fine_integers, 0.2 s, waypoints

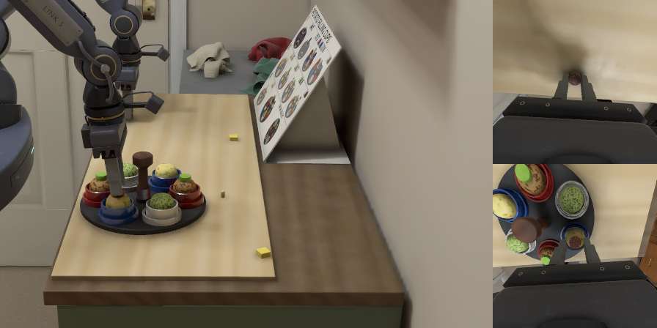R 387 -225 88, 11 0 -99, -1 -100 0, 33. L 358 321 30, -1 0 -100, -1 -100 0, 23. Base. Camera 532 -1518 682, 6 92 -39, 100 -5 3
38698,-22510,8813,31362,-165,1803,3349,35767,32142,3024,-31384,115,101,2303,0,0,0

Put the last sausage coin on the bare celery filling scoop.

40314,-23272,10685,31370,248,1789,3349,36424,29561,4816,-31389,110,87,2127,1,-1,-2
